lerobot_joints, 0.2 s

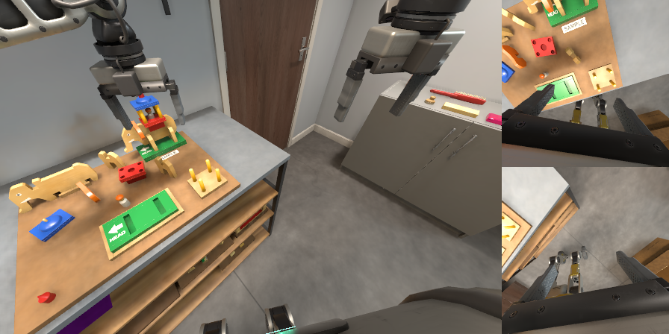R joints -22 125 40 111 -55 90 -141, 366 -287 1160, 0 0 -100, 0 -100 0, 110. L joints 106 30 -93 81 -77 98 -129, 499 145 1105, 0 0 -100, 0 -100 0, 110. Torso joints 442. Base. Head -10 47. Camera 118 -14 1316, 68 -12 -73, -18 -98 0
{"right_j1.pos": -22.5, "right_j2.pos": 125.1, "right_j3.pos": 40.2, "right_j4.pos": 110.7, "right_j5.pos": -55.4, "right_j6.pos": 89.6, "right_j7.pos": -140.5, "right_grip.pos": 100, "left_j1.pos": 106.4, "left_j2.pos": 30.2, "left_j3.pos": -92.7, "left_j4.pos": 80.9, "left_j5.pos": -76.8, "left_j6.pos": 97.8, "left_j7.pos": -128.7, "left_grip.pos": 100, "t1.pos": 442.5, "forward.pos": 0.0, "left.pos": 0.0, "turn_left.pos": 0.0, "pan.pos": -10.2, "tilt.pos": 46.7}

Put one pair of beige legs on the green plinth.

{"right_j1.pos": -22.6, "right_j2.pos": 125.5, "right_j3.pos": 40.3, "right_j4.pos": 110.7, "right_j5.pos": -55.2, "right_j6.pos": 89.5, "right_j7.pos": -140.4, "right_grip.pos": 100, "left_j1.pos": 106.4, "left_j2.pos": 30.5, "left_j3.pos": -92.7, "left_j4.pos": 81.3, "left_j5.pos": -76.8, "left_j6.pos": 97.7, "left_j7.pos": -128.6, "left_grip.pos": 100, "t1.pos": 442.5, "forward.pos": 7.8, "left.pos": -0.3, "turn_left.pos": -5.3, "pan.pos": -10.2, "tilt.pos": 46.7}
